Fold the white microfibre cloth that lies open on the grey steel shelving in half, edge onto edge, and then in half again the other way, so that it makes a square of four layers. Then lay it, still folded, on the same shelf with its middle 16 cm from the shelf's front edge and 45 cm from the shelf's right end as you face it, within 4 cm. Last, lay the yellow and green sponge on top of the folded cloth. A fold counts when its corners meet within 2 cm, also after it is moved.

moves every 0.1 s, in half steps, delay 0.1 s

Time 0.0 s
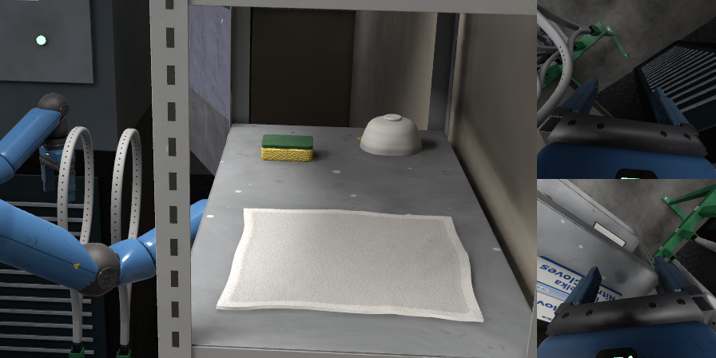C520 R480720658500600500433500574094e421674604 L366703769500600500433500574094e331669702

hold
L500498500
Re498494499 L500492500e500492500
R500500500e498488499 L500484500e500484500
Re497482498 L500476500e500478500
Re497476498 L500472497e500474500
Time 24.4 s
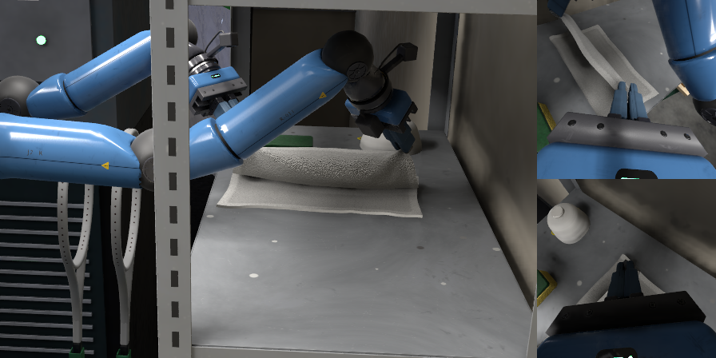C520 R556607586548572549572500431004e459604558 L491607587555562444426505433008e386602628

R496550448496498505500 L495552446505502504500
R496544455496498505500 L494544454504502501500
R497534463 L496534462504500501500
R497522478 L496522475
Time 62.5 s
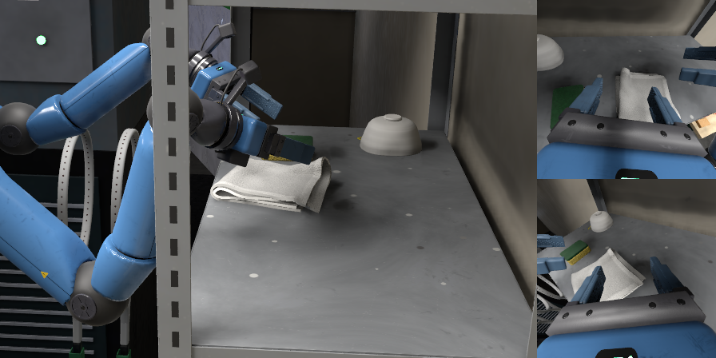C520 R508601566569540561566500425080e437651538 L499601607580546461456500410080e384616632

hold
hold
L512510494500498497491
L526524489498496496475
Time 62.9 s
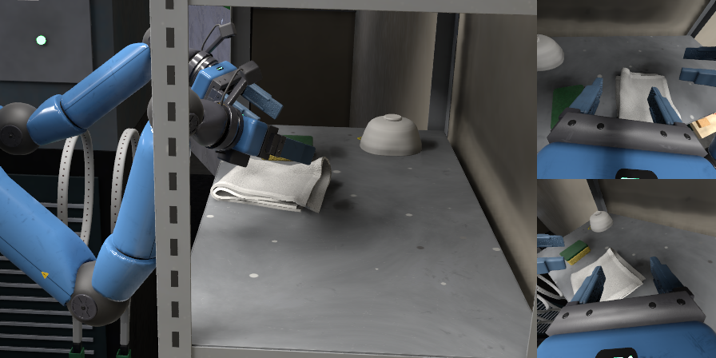C520 R508601565569540561566500425080e437651538 L500602606580545461456500410080e384616632

L540540482498492493500
L551548481496488492471
L545546483496490492500
L531538488498492493500
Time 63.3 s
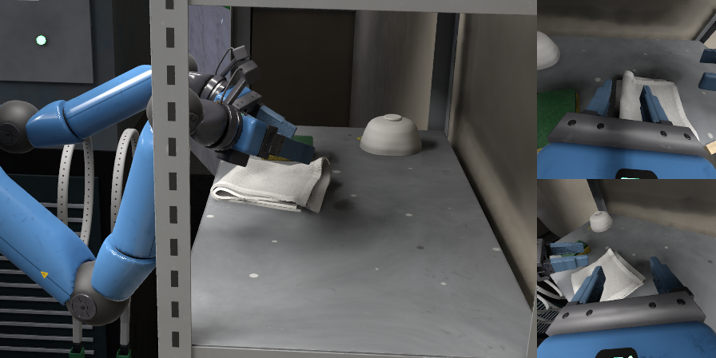C520 R508601565569540561566500425080e437651538 L510612602585540465462500407051e384614629

L523532492498492493500
L519526494498494493500
L514522495499496494500
L508516496500496497483
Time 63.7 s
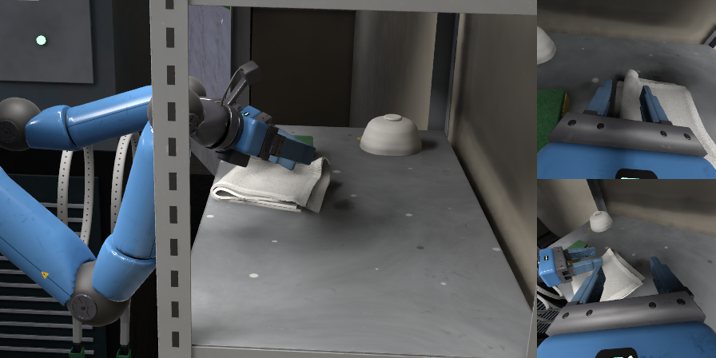C520 R508601565569540561566500425080e437651538 L515618601588535469467500406051e385612627

L504510498498496499500
L501502498498498499466
hold
L500498500500500500462
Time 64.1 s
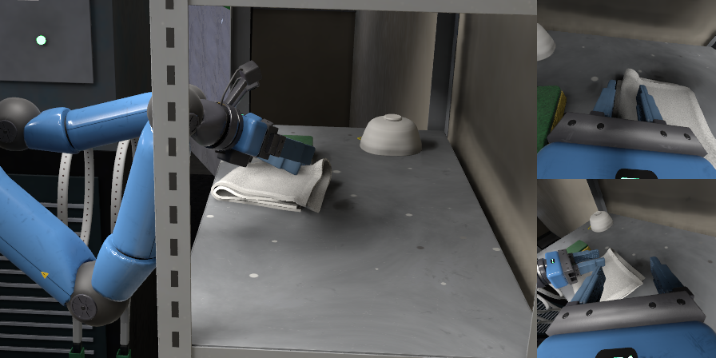C520 R508601565569540561566500425080e437651538 L515619600589534470468500405031e384612627

hold
hold
hold
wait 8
L500502500
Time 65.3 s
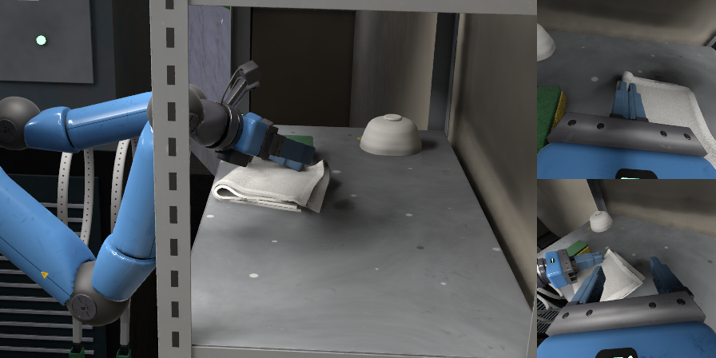C520 R508601565569540561566500425080e437651538 L515619600589535470468500405004e385612626

hold
hold
hold
L496488502500502497500
L492474504499504494500
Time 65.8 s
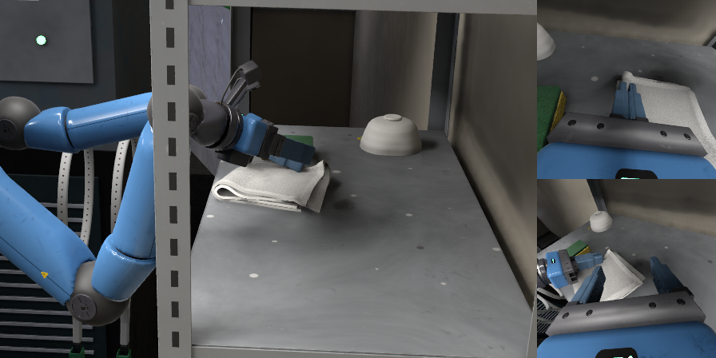C520 R508601565569540561566500425080e437651538 L515619600589535470468500405004e385612626

L485462507497508490500
L477450508493510485500
L467448515493510482500
L455448521493510482500
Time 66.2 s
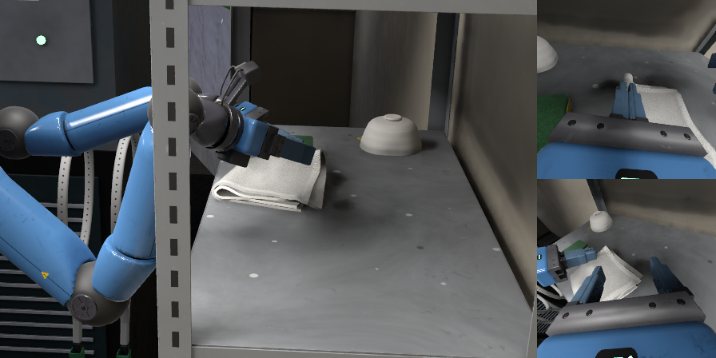C520 R508601565569540561566500425080e437651538 L512612601589527465463500407004e383618629

L447450525491512481500
L441454526491514481500
L437464528491514481500
L437472528490512483500
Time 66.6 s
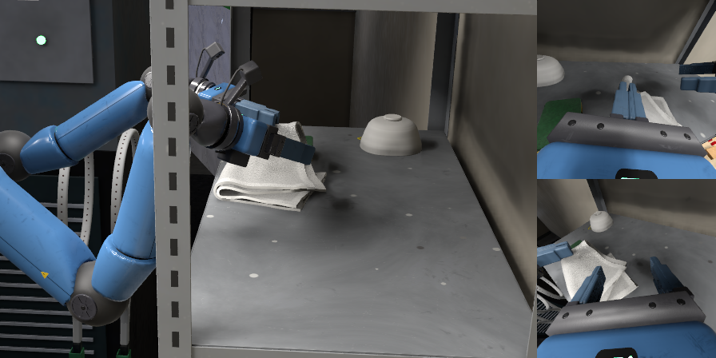C520 R508601565568540561566500425080e437651538 L501601607589513456456500410004e379631634

L446482522492510487500
L463490517494506491500
L480496507498504496500
L494498501
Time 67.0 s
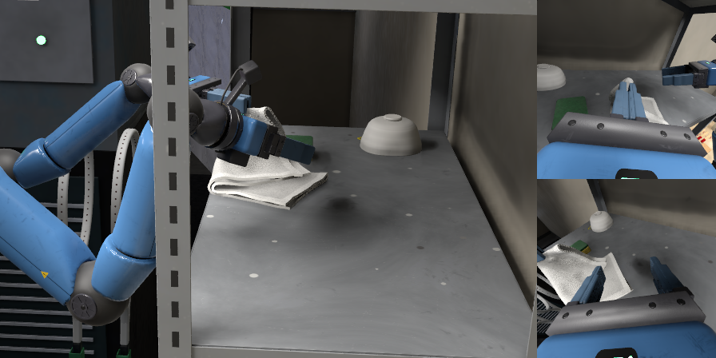C520 R508601566569540561566500425080e437651538 L489597613586501450450500414004e373642639

hold
hold
hold
hold
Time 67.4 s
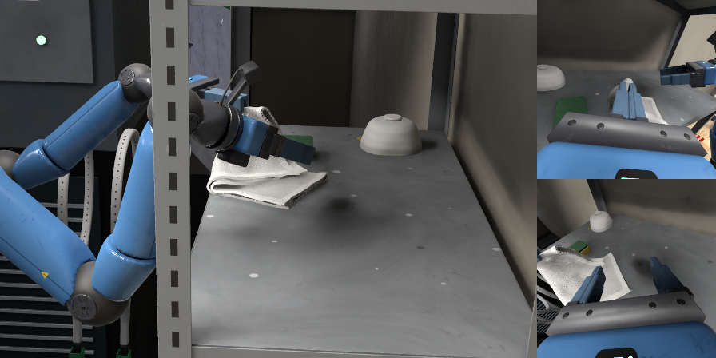C520 R508601565569540561566500425080e437651538 L489597612586501449449500414004e373642639

R491510508499494502493
R487522518498486503479
R484538525496480505500
R477548531496474505467
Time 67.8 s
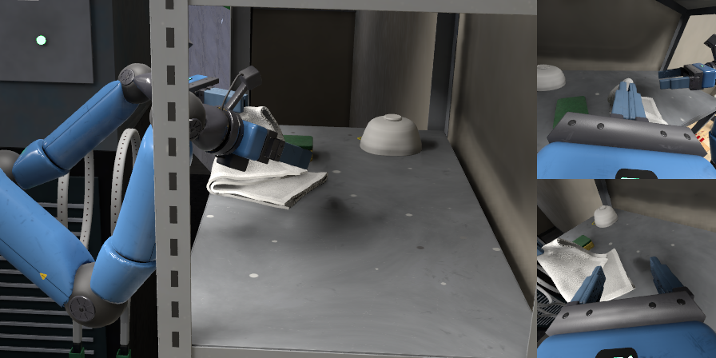C520 R506605568563542565571500430080e436652539 L489597613586501449449500414004e373642639

R476552532496474505500
R480550527496478505500
R487544518496486505500
R494536508498492503500
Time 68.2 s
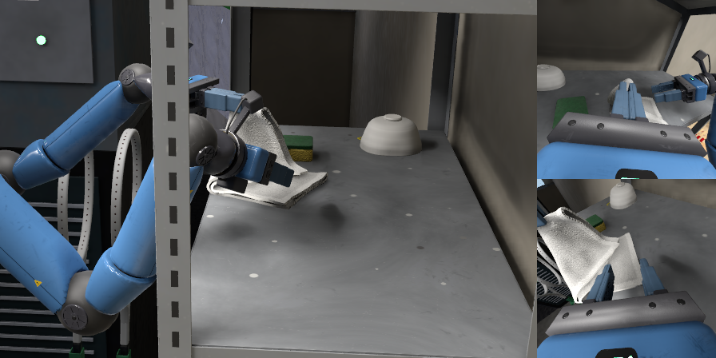C520 R502616574550546574582501443047e432656541 L489597612586501449449500414004e373642639

R499528502
R498518499500498500500
R498510499
R500508500498498499495
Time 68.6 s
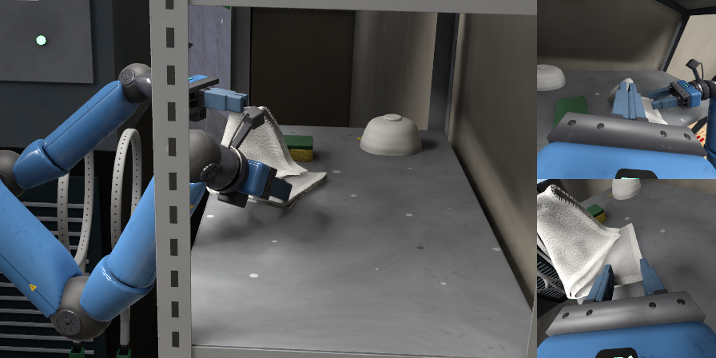C520 R502622575547547575584502446047e429659542 L489597612586501449449500414004e373642639

R500504500
R500502500500500500490
R501500498
R502500497499500502490
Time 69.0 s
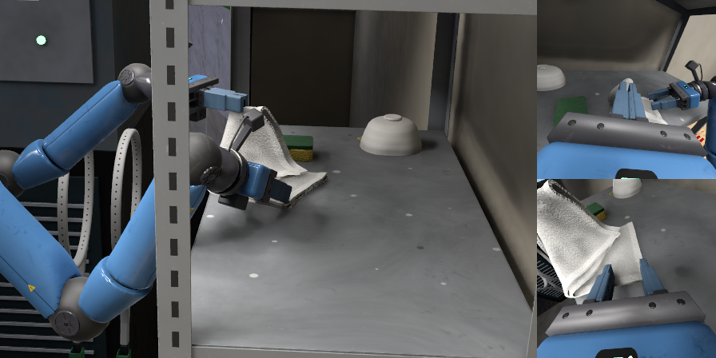C520 R502622575547547575584501446037e429660542 L489597613586501449449500414004e373642639

R505500496499500502496
R505502496
R505500496500500500497
R505500496
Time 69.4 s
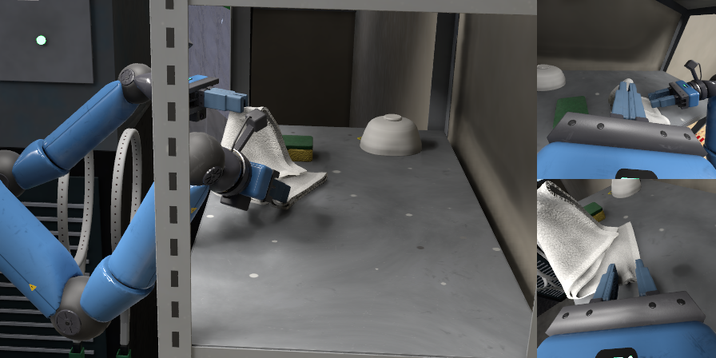C520 R503622574546547575584501447030e430659541 L489597612586501449449500414004e373642639

hold
hold
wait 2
R502484501500502500504
R503466502500506500518
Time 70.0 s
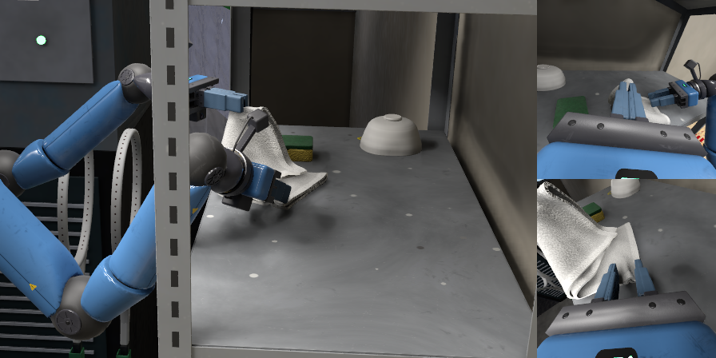C520 R503622574546547575585501447030e430659541 L489597613586501449449500414004e373642639

R510454510501510498500
R517448520501514498537
R523440527501518496500
R526438529501520496500
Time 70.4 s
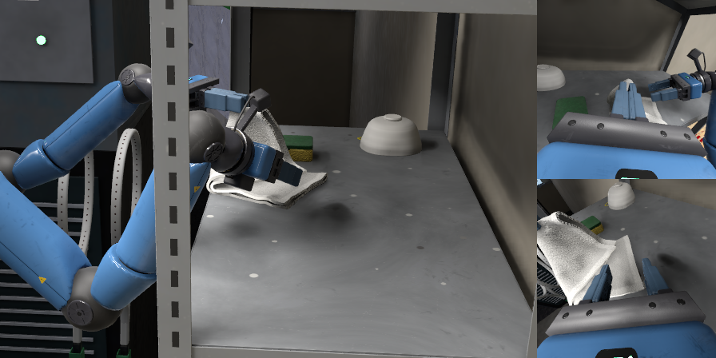C520 R506612577553547571579501439069e436652544 L489597612586501449449500414004e373642639

R516460519501514498500
hold
hold
hold
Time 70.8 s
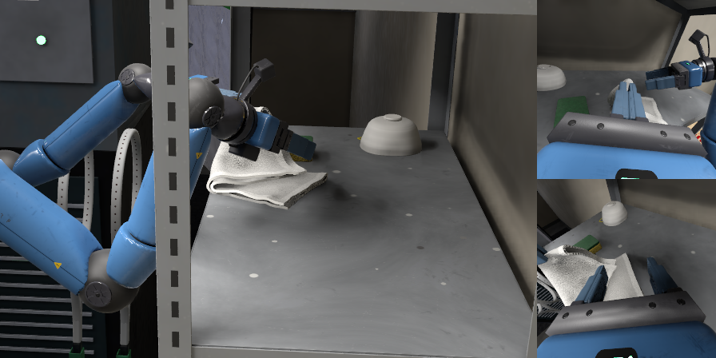C520 R509605580560546566574500433070e439650546 L489597613586501449449500414004e373642639

hold
hold
R502500501
hold
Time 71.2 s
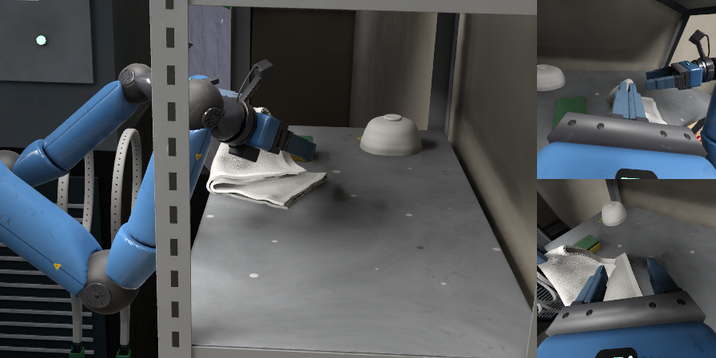C520 R509605580560545566574500433070e439650546 L489597612586501449449500414004e373642639

R500500500
hold
hold
hold
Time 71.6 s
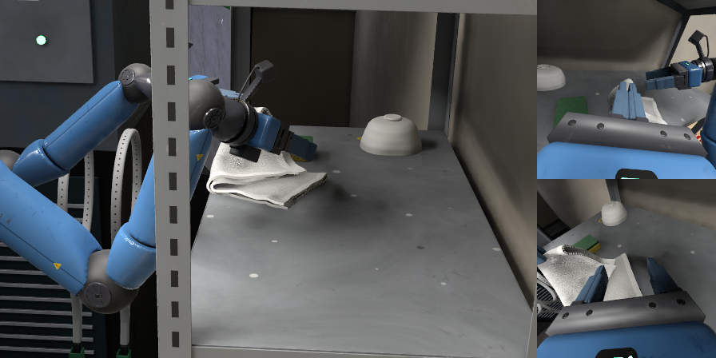C520 R510605580560545566574500433070e439650546 L489597613586501449449500414004e373642639

R482502494498496499504
R461506489498490499509
R439512482498482499500
R425516480497478498510
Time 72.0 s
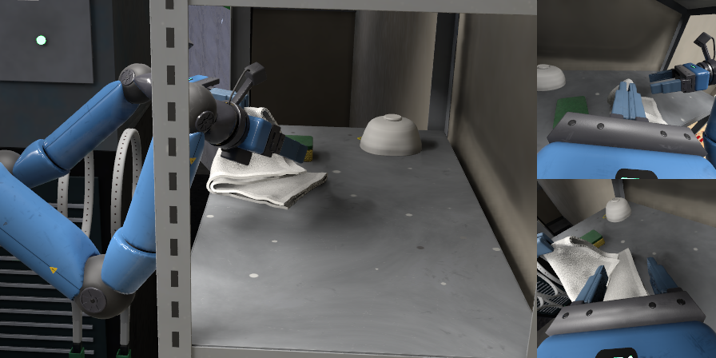C520 R504606578556546569578499437077e438651544 L489597613586501449449500414004e373642639

R428524489496478499500
R438530499496480499500
R454528506497484498500
R468520506498490499500
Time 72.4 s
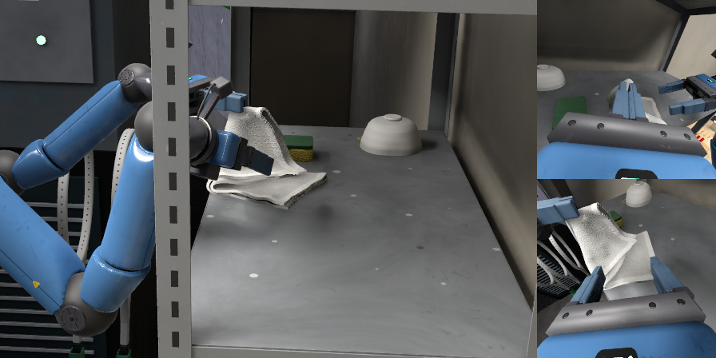C520 R488612577545547576587496451080e430658540 L489596612586501449449500414004e373642639

R485512504
R494504501499498502500
hold
hold
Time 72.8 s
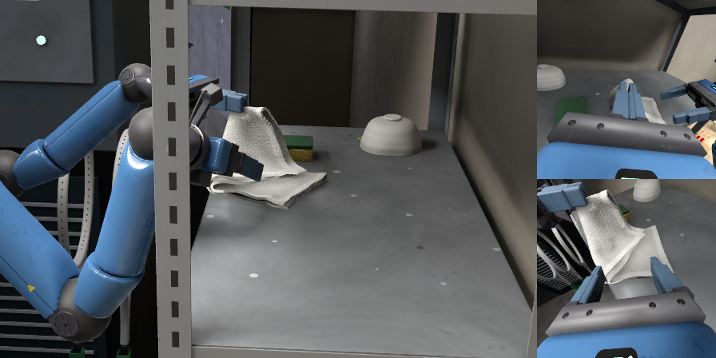C520 R486614577543548577588496453080e429659540 L489597613586501449449500414004e373642639

hold
R499506512501494498500
R498512523501490498500
R497518520500492500500
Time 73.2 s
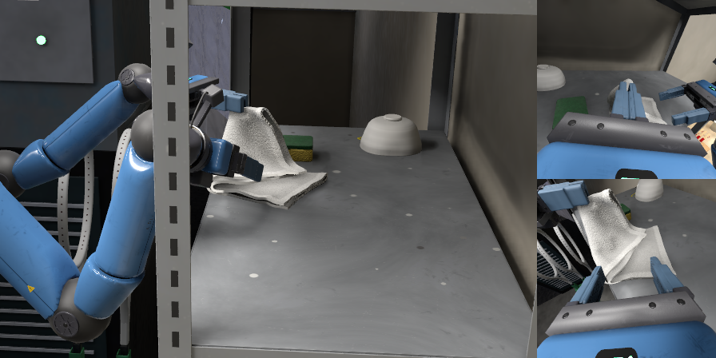C520 R486615579541547578590496456080e429660542 L489597612586501449449500414004e373642639

R502522511500494500500
R504524505500496500500
R504522501
R508512496
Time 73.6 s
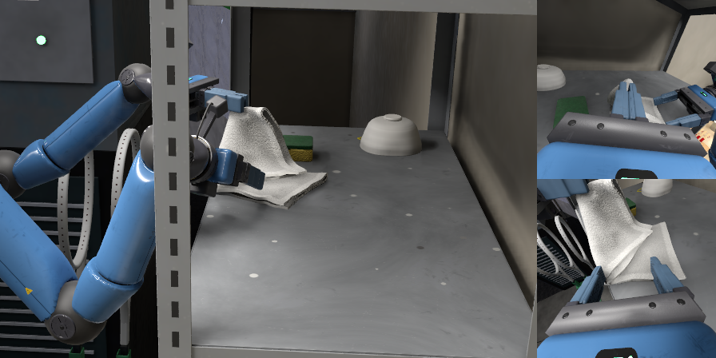C520 R487621581538547580591496459080e426662543 L489597613586501449449500414004e373642639

R512506494
R515504493
R515504493500502500500
R511502496
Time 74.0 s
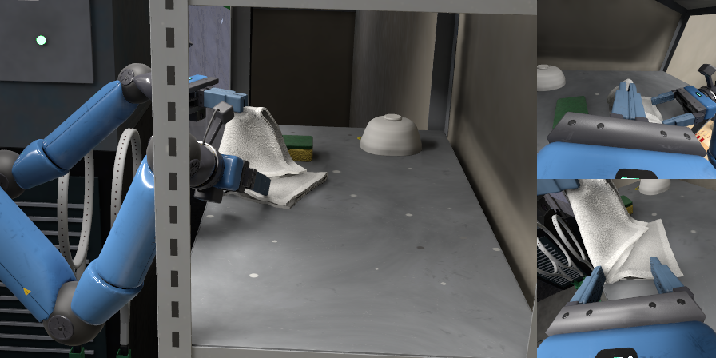C520 R489621580538547580591496459080e426662543 L489596612586501449449500414004e373642639

hold
hold
hold
R500502500500500497496
hold
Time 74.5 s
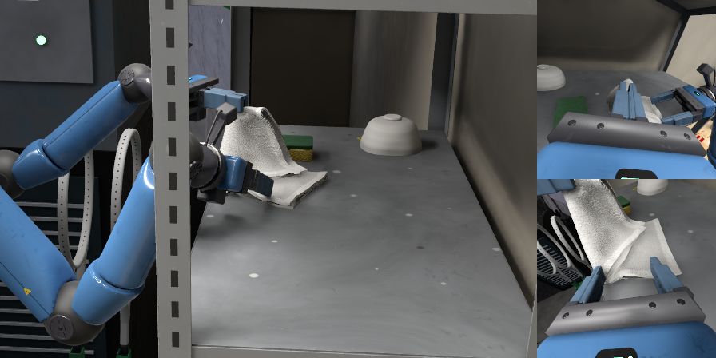C520 R490622580539547580591496458080e427662543 L489597612586501449449500414004e373642639

hold
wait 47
R500502500500500500497
R497502500
R496502502499502502500
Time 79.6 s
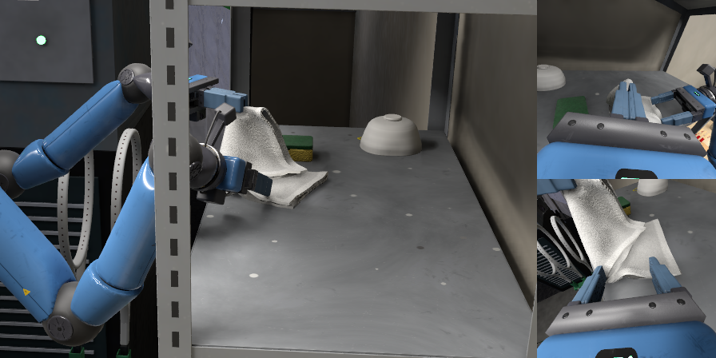C520 R490622580539546580591496458076e426662543 L489596613586501449449500414004e373642639

R496502502500502503500
R497504500501504506500
R498504499503504510500
R498504499502504507500
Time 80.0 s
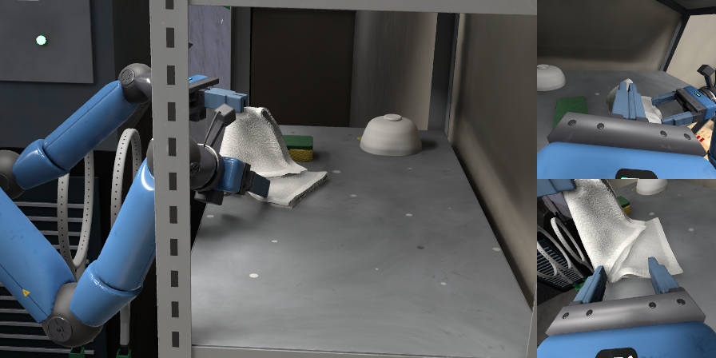C520 R490622580539547579590499456073e426663543 L489597612586501449449500414004e373642639

R500502500500502503500
R499502502500500500505
hold
R500502500500500500510
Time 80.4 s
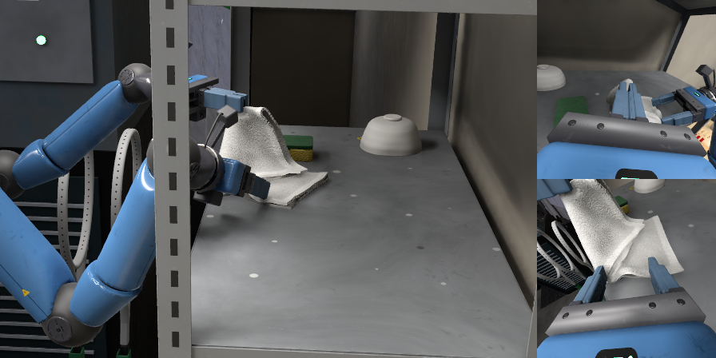C520 R490622580539546579589502455073e426663543 L489596613586501449449500414004e373642639

R503502500
R504502498499500502505
R504502498
R507502498500500500504
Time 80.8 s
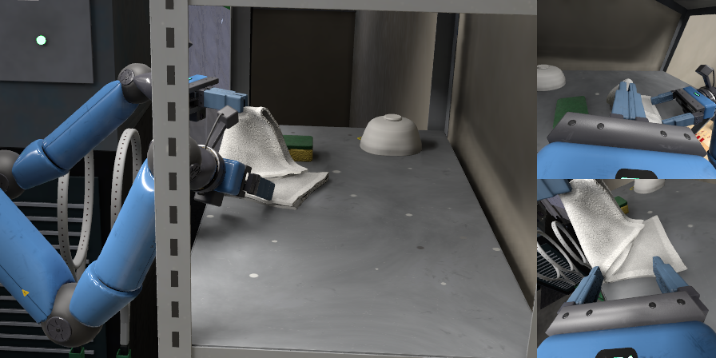C520 R490622579539547579589502455088e426662542 L489596613586501449449500414004e373642639

R507502498
R505502496
R504502498
R503500500
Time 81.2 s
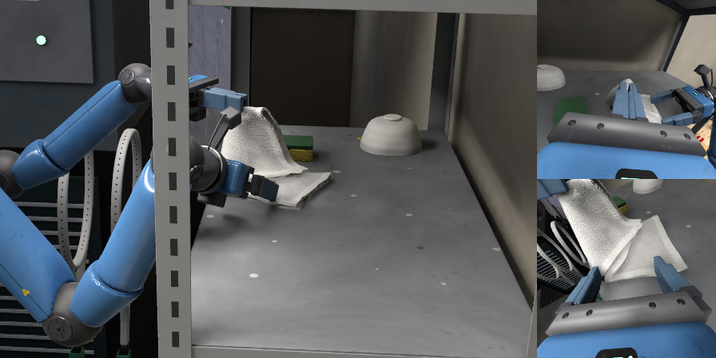C520 R491622579539546580589502455092e426662542 L489597612586501449449500414004e373642639

hold
hold
R500502500
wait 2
R500490497499500502497
R502478494500502500495
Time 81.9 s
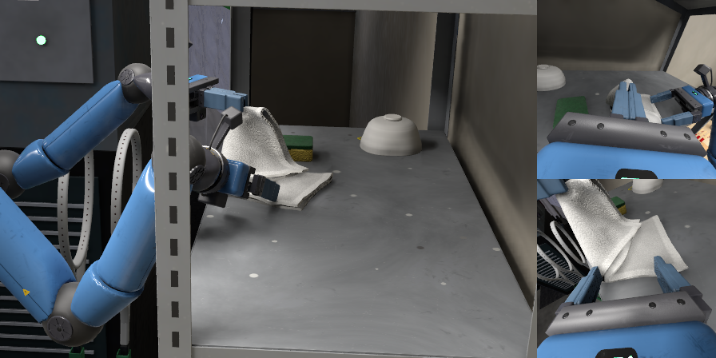C520 R491622579539546579589502455092e427661542 L489596613586501449449500414004e373642639

R518464496500510500494
R539454501500516500490
R563452509500524497493
R578454513500530497493
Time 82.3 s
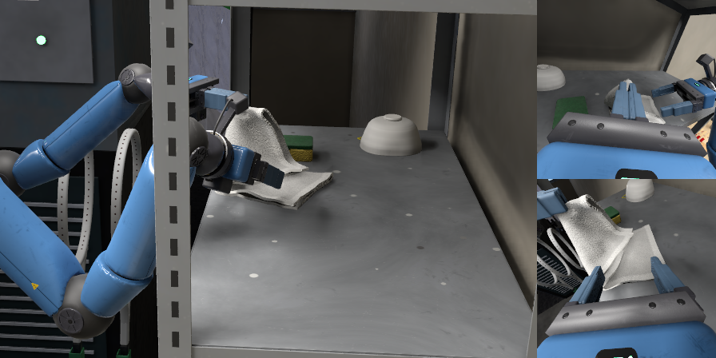C520 R496615578544547577586502449082e432657542 L489597612586501449449500414004e373642639

R568462513500528497500
R550472510501522496500
R525484503
R506494499501504498500
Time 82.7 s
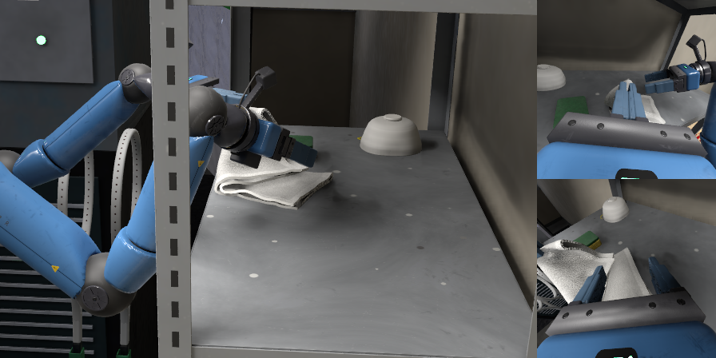C520 R510607580559546567575500434075e438651546 L489597613586501449449500414004e373642639

R500498497500502500500
hold
hold
hold
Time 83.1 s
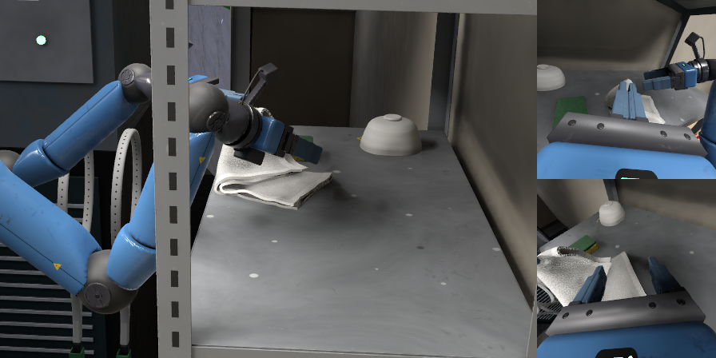C520 R511606580560545566574500432075e439650547 L489597612586501449449500414004e373642639

R498510533496500502484
R495522564495500504468
R496524576494500505500
R497524575495500504460
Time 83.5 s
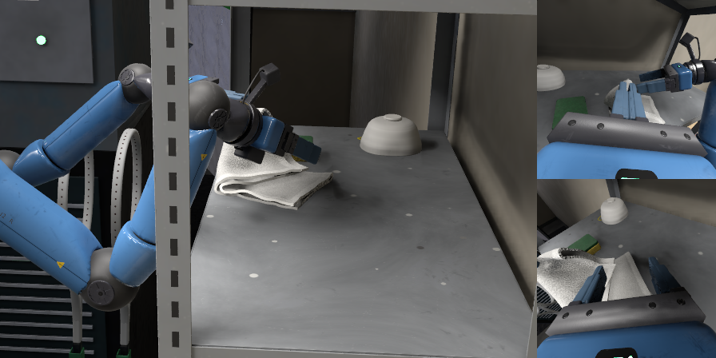C520 R511610589559548564574500432073e438652555 L489597612586501449449500414004e373642639

R497526565496498505467
R498528550
R503530530496502502500
R504532511496504502500
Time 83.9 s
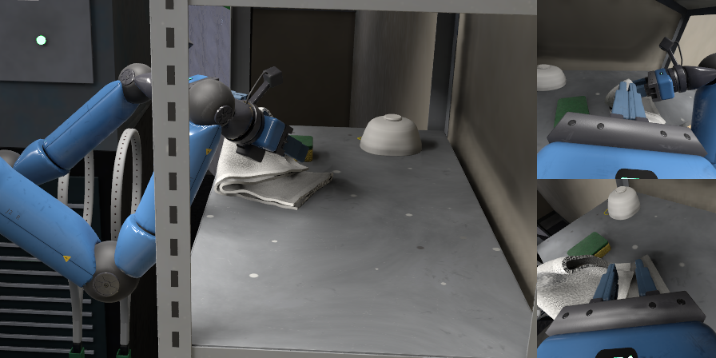C520 R511615602557552564574500433033e437653561 L489597613586501449449500414004e373642639

R503526502498504503500
R500520500
R500510500499502502500
R500502500
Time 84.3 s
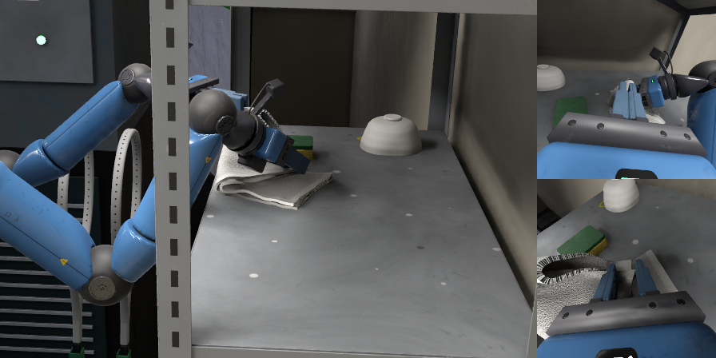C520 R512621603558554561572500431033e434656563 L489597612586501449449500414004e373642639

hold
hold
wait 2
R500500500500498500489
R499500502500498500478
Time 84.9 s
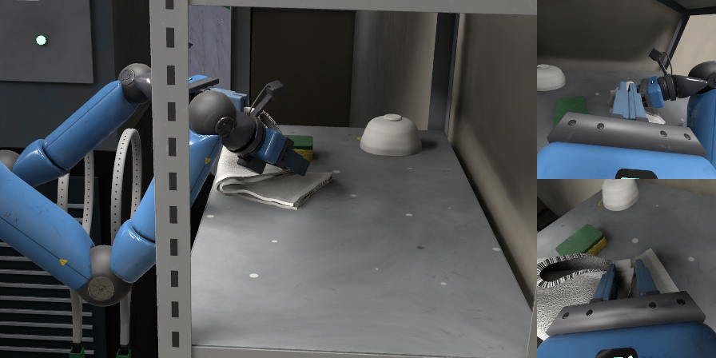C520 R512621603558554561572500431033e434656563 L489597612586501449449500414004e373642639

R495500504
R494500505498502499467
R492500507
R491500508500500500500
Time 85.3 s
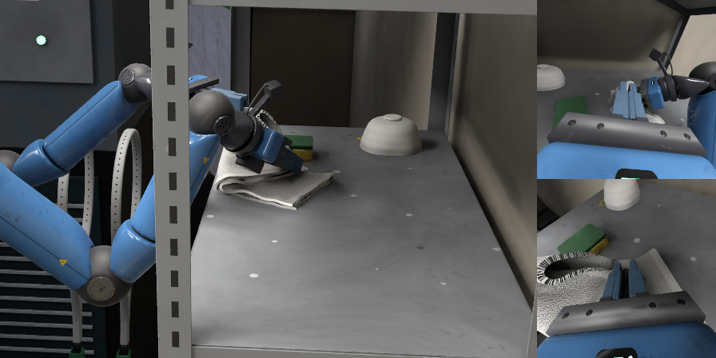C520 R511621604558554560572500431005e434656564 L489597612586501449449500414004e373642639

R491502508
R492502507
hold
R499500502
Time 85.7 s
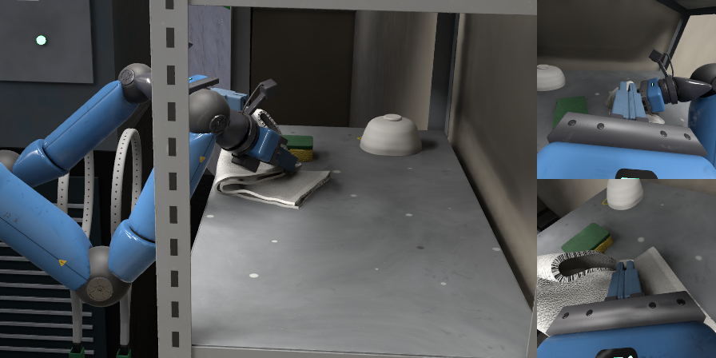C520 R509621605558554561572500431004e433657564 L489597612586501449449500414004e373642639

hold
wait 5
R502492501
R503486502
R506484505
